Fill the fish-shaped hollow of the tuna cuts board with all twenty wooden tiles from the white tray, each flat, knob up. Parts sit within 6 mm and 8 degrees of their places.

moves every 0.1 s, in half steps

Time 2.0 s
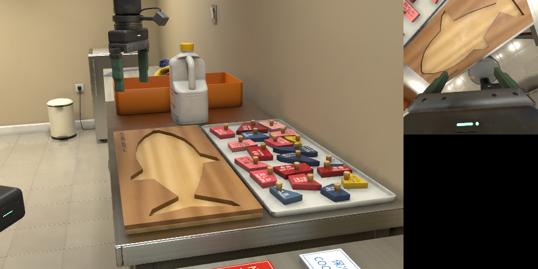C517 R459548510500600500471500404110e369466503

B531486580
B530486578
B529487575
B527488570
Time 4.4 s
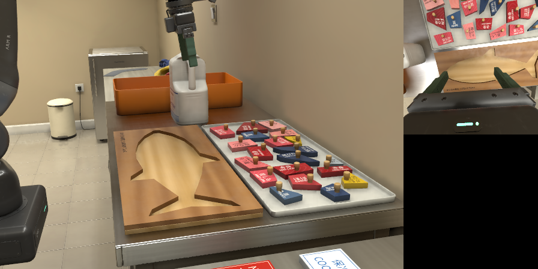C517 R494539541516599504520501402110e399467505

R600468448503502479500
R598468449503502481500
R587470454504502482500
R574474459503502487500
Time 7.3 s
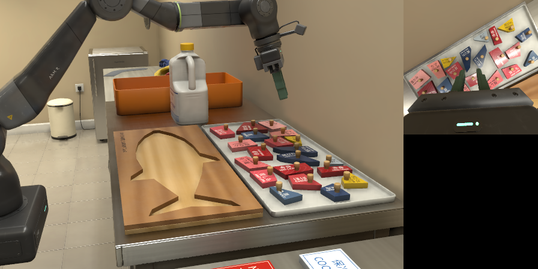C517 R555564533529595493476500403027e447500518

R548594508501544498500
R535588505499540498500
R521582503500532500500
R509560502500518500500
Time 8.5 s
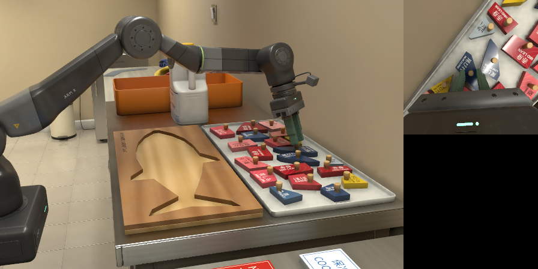C517 R563595534526595483446500416027e460520524

R498524499501500498500
R498512499
hold
hold
R498498499500500500473
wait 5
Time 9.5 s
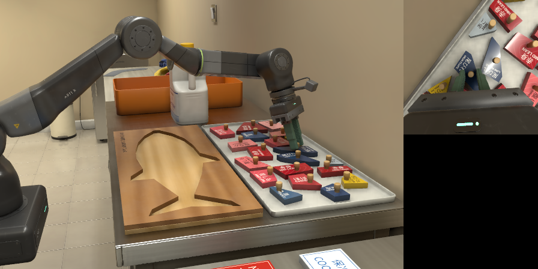C517 R563597534526595484446501416027e460520524

hold
hold
hold
hold
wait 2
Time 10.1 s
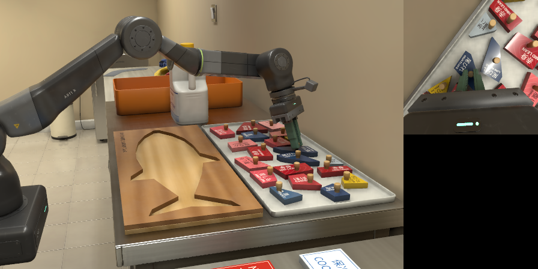C517 R563597534527595484446501416012e460520524

R498480499
R497458497
R488436485500498500500
R475430467500490500500
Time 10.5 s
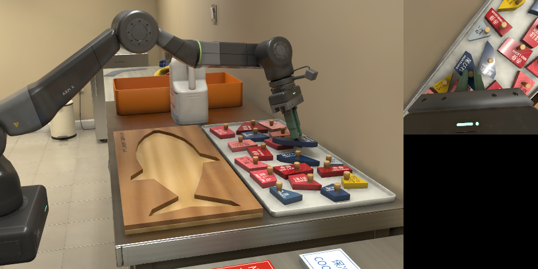C517 R562588532527595484448500415012e458517523

R455444442500470500500
R440466425500448500500
R440484425500432500500
R447494436501426502500
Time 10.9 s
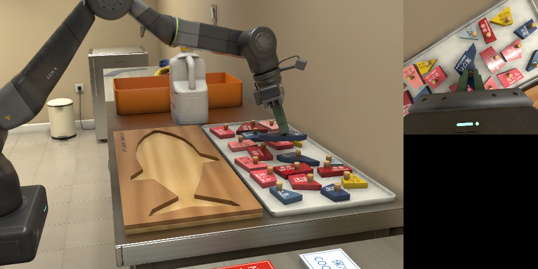C517 R550581517531595496486501401012e447497512

R453500442499422502500
R454500444500420500500
R454498444500420500500
R454496444500420500500
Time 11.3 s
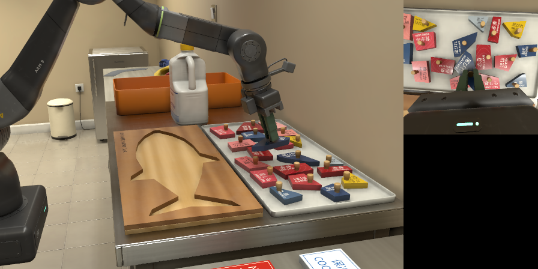C517 R541582505528595514543501410012e440488500

R454498444500418500500
R451498443498418501500
R451500443498420501500
R454498444500420500500
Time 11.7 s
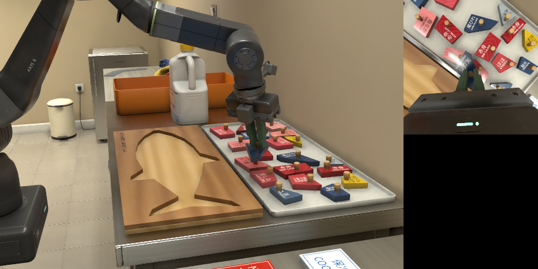C517 R531582493515595527587500450012e438486491

R454498444500418500500
R454498444500418500500
R452498445500420500500
R451500443499420498500
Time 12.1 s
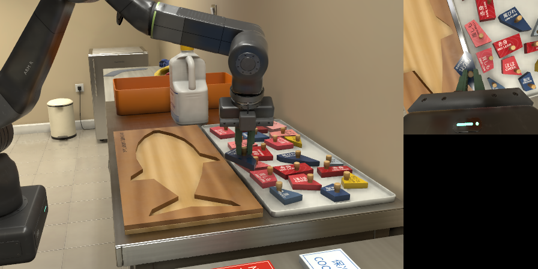C517 R521582481497595531600500508012e440487484

R452500445499420498500
R451498443500420500500
R447500436498418501500
R443502428498422501500
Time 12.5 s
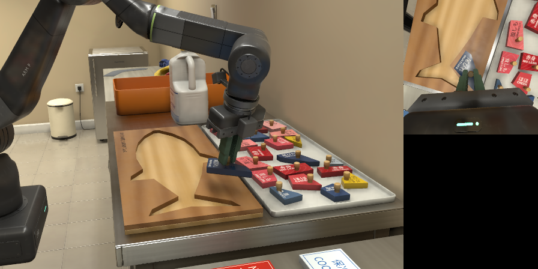C517 R511582467480595524578500563012e441488480

R439514429500440500500
R445528434500462500500
R464536458500482500500
R485538483
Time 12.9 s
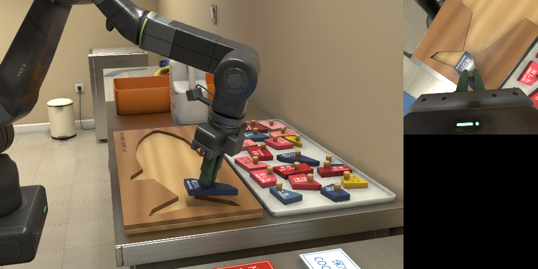C517 R501588456475595519560499580012e440488475

R495524497
hold
hold
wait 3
R499498502
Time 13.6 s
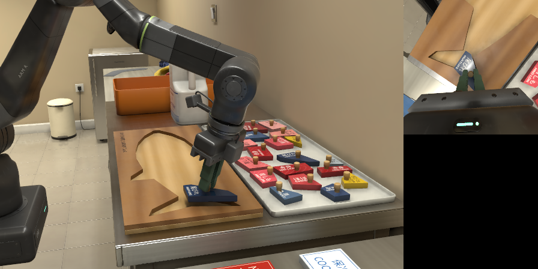C517 R501590456475595519560500580012e441489475

R499498504
hold
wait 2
R496500501
R494502502
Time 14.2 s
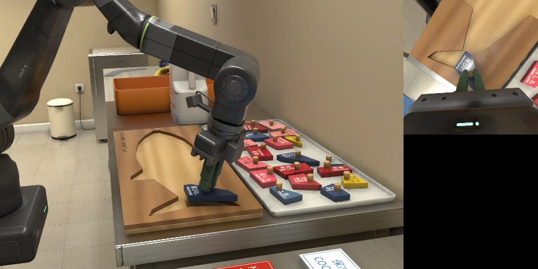C517 R501591456475595519560500580012e441489475

R494504502
R496506501
R498510501
R498510501
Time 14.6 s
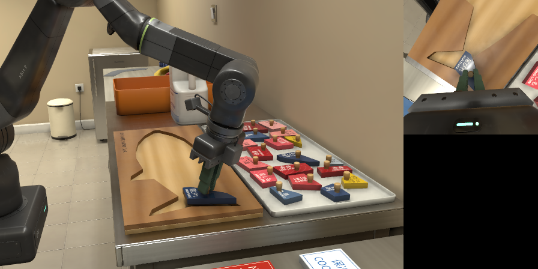C517 R501592456475595519560500580012e441489475

R500508500
R504504499
R508504498
R508502498
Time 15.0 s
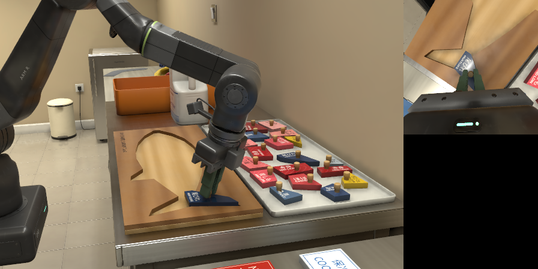C517 R502594456475595519560500580012e443490474

R506502498
R504502501
R502502501498500501515
hold
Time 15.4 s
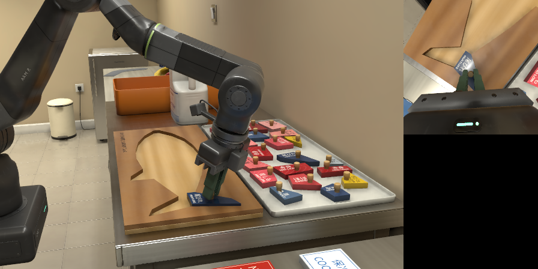C517 R503595455474595519560500580012e444491474

R500500500499500498500
hold
hold
hold
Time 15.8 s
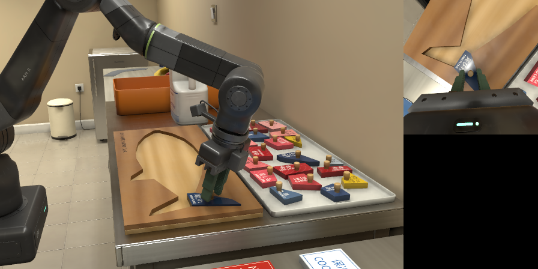C517 R503595455475595519560500580027e444491474

hold
R499480502
R501462504
R514452521500502500500
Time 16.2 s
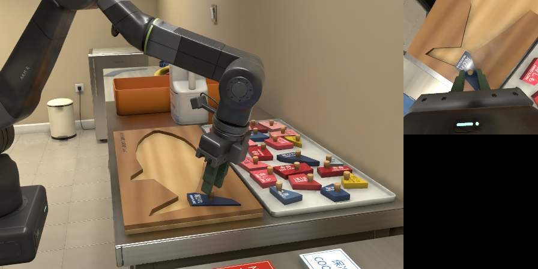C517 R504590456475595519560500580027e443490475

R532454541500508500500
R557466565497528497500
R572484582497550495500
R578494591495564495500
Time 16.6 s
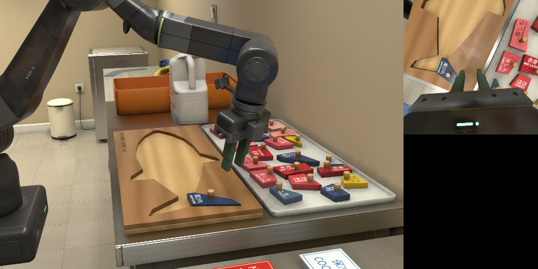C517 R517584470483596522579500561027e444491480

R579498593495572495500
R579498593493576496500
R578498591493578496500
R580498590493578498500
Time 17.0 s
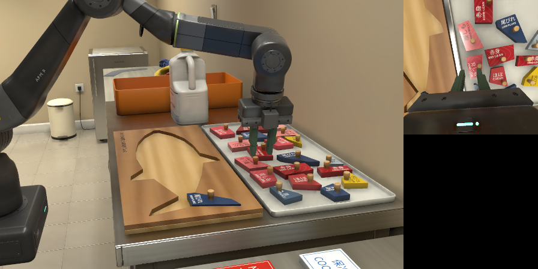C517 R535584490497598522600500510027e449495489

R580498590494576500500
R580500590492576500500
R578502589492572500500
R572510582496556501500
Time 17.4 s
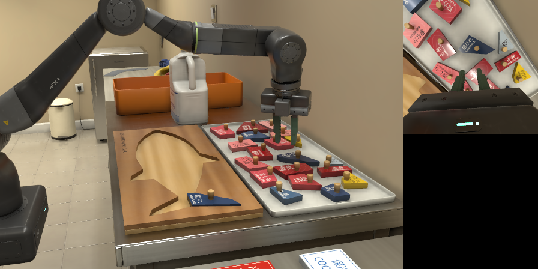C517 R552585509507599515591500458027e456504500

R561518571498538501500
R542524549498520501500
R524524529
R509514510
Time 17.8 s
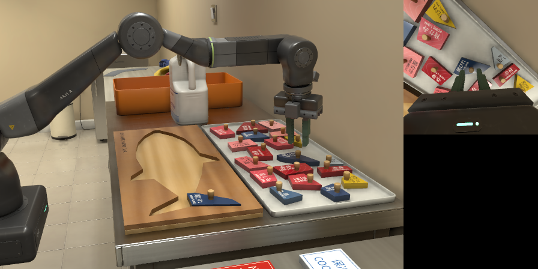C517 R561590519508599513584500446027e464518508

R501504502501500498500
hold
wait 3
R498498499
hold
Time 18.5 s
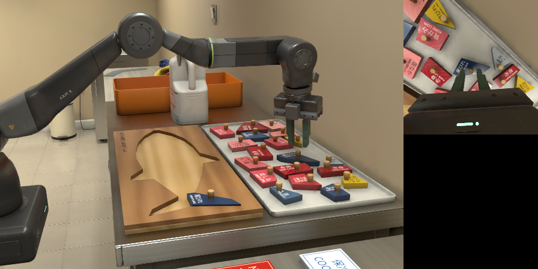C517 R561590519509599513584500446027e464518508

R498498499
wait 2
R498518499
R498536499
R498536499
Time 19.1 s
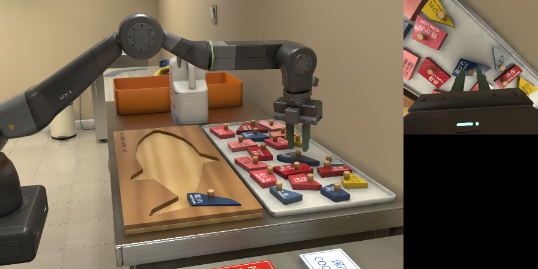C517 R561594518509599513584500446027e464519507

R498524501
R498510501
R498502501
R498498499
R498498499500500500473
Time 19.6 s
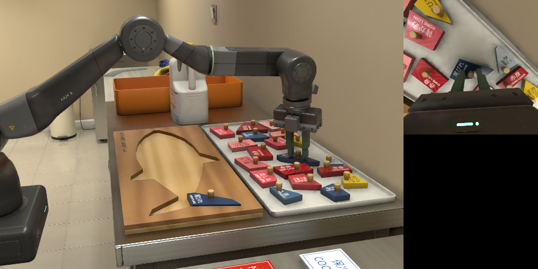C517 R561598518509599513584500446027e465519508

hold
hold
hold
hold
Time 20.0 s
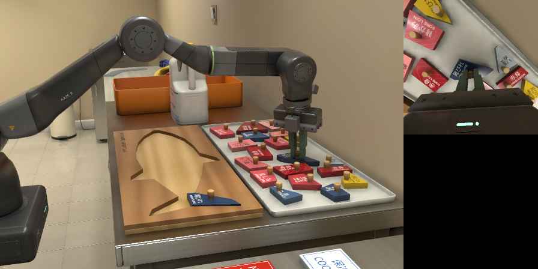C517 R561598518508599513584500446012e465520508

hold
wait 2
R498480501
R496460499
R485440490
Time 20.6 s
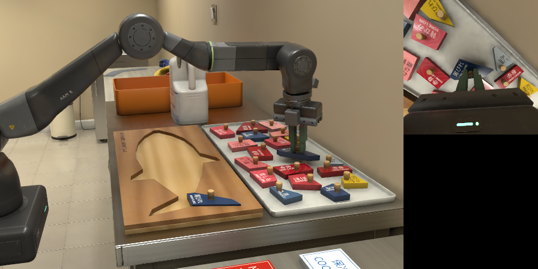C517 R560592518509599513584500446012e464518507

R473434476500504500500
R446444454500516500500
R422464434500530500500
R411480423500548500500
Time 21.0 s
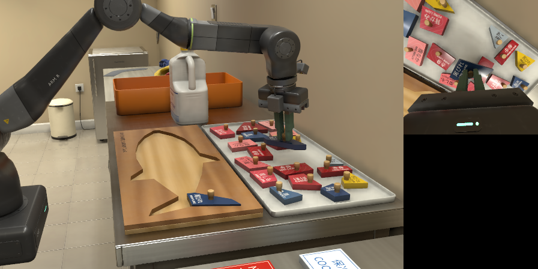C517 R548582507511599512574500433012e454502502

R408492421501562502500
R408498421499570502500
R408500421499572502500
R408498421500572500500
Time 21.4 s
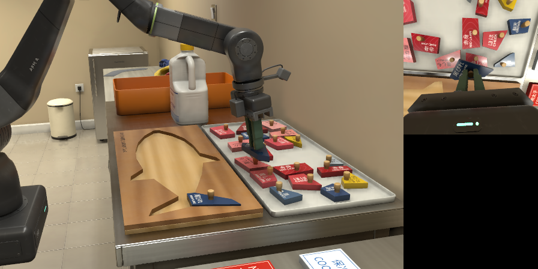C517 R528582490515599505531500405012e438486495

R408498421500572500500
R408498421498572501500
R408500421498572501500
R408498421500572500500
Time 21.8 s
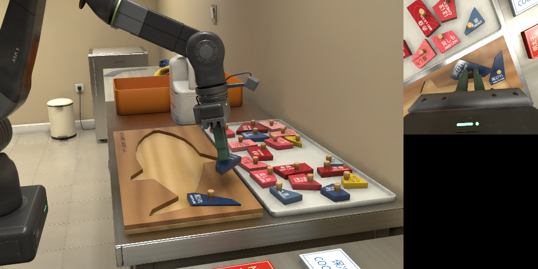C517 R509582473516599496478500402012e424476490

R408498421501572502500
R408500421501566502500
R411504425498556501500
R420516433498536501500
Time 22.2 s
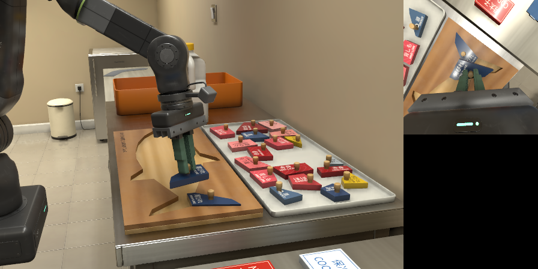C517 R490583456513599490437500422012e412470485

R433528445500520500500
R460536467
R485536490
R498522501
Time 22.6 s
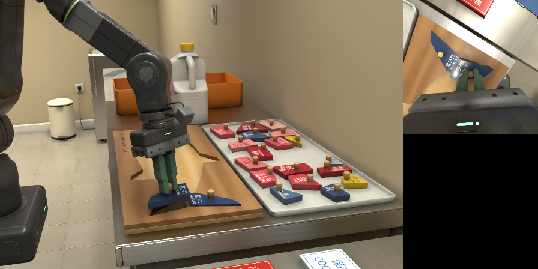C517 R483590450512599490433500426012e412470482

hold
R498498501
hold
R498500501
R498504501
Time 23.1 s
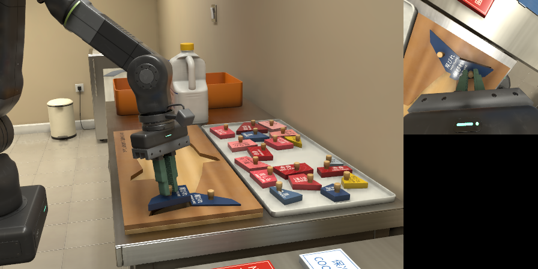C517 R483591450512599490433500426012e412471482

R500506500
R500508500
R498508501
R498510501
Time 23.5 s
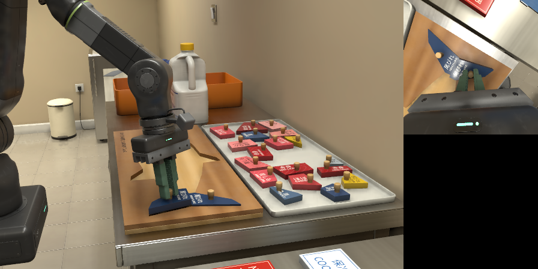C517 R483593450512599490433500425012e414471481

R498510501
R498508501
R498506499
R498506499
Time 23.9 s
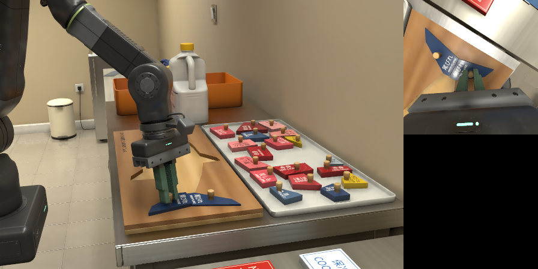C517 R483595450512599490433500426012e415472481

R500504500
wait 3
R498500499500500500515
hold
hold
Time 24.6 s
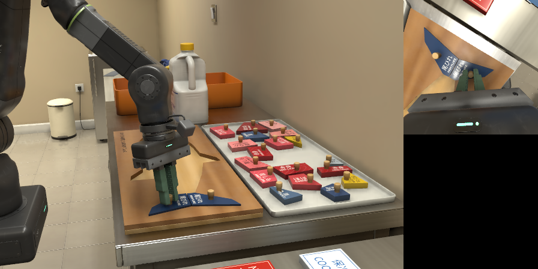C517 R483596450512599490433500426012e416472481

hold
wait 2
R499498502
hold
hold
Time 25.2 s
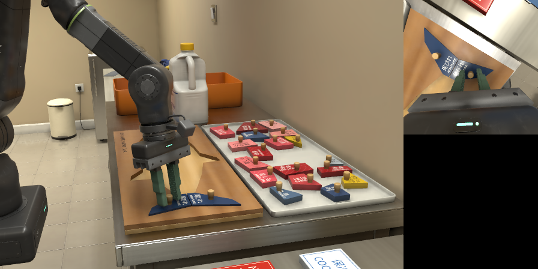C517 R483596450512599490433500426027e416472481

hold
R498480501
R499460504
R507448525
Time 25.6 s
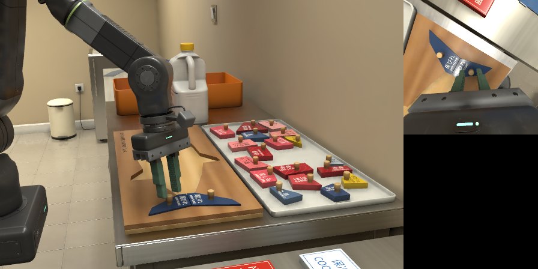C517 R483590451512599490433500426027e413471482

R518452553498498501500
R533466584498490499500
R541484605499484498500
R543494615499474498500
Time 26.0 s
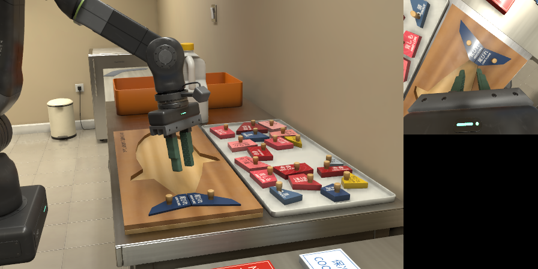C517 R491584470513599490440500420027e411470488

R544498617499466498500
R544500617499460498500
R545500614499458498500
R545500614501458498500
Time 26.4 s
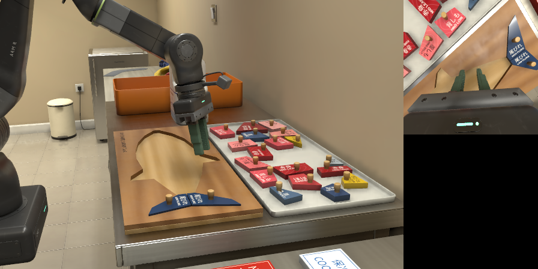C517 R501584495517598493466499406027e415472497

R543500615501458496500
R543500615501458496500
R544500617501456498500
R543498615501456498500
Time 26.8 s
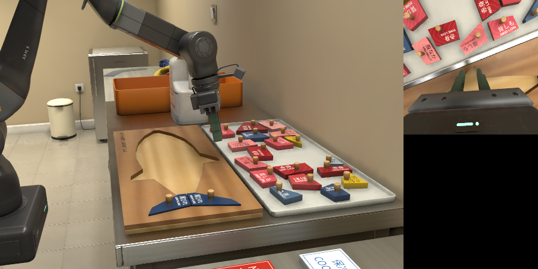C517 R510584520520598499498499400027e421476506

R543498615501458496500
R543498615501458496500
R545500614501458498500
R545500612503458497500
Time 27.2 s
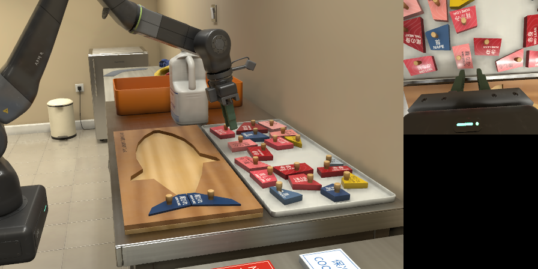C517 R521584545521598506529499404027e428483517

R543500613503458497500
R543498613503458495500
R545498614503460497500
R545498614501464498500
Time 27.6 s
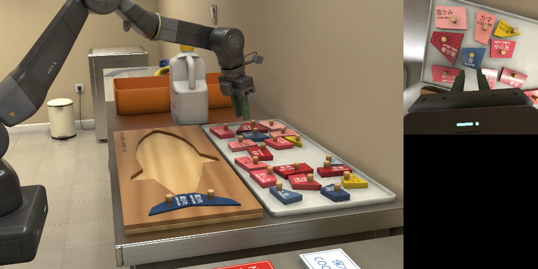C517 R530584570520597513556500417027e436494528

R543502613501470498500
R538508604501480498500
R535516590503488497500
R525522562502494499500
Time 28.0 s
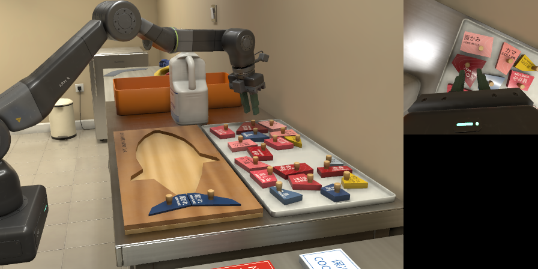C517 R539588591519597517567500426027e445511540

R513524534502498499500
R506514513
hold
hold
hold
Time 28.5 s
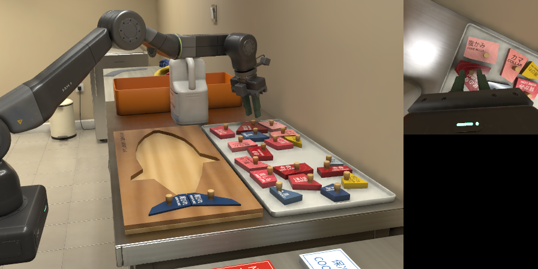C517 R540590595519597517567500426027e447517544

hold
hold
R499496496
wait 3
R497516495
R497532495
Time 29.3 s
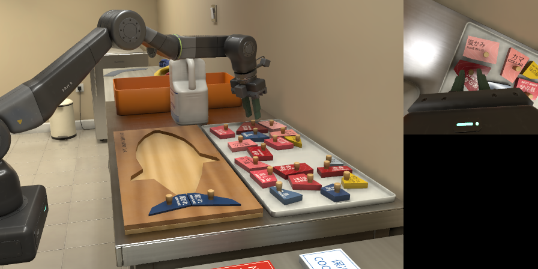C517 R540593594519597517567500426027e447517543

R499534496
R499524498
R497512497
R497502497
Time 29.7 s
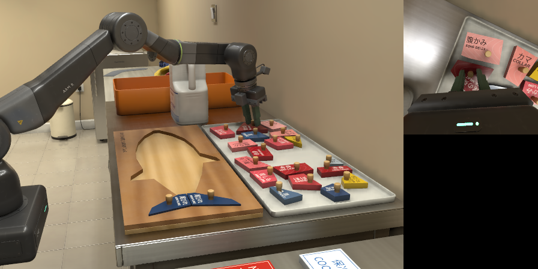C517 R540597594519597517567500426027e448518544

hold
R499498498500498500473
hold
hold
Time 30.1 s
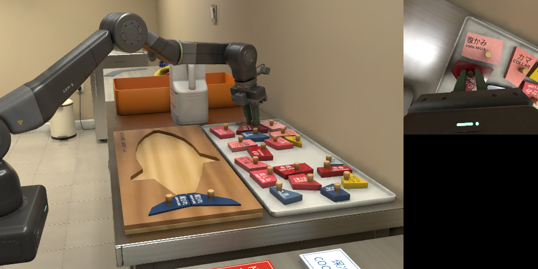C517 R540597594519597517568500427013e448519544

hold
hold
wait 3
R498478499
R497458495
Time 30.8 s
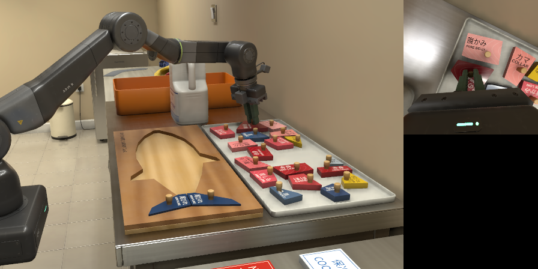C517 R540595594519597517568500427013e447518544

R491440484500502500500
R485434467500504500500
R473442437500516500500
R459462410500530500500
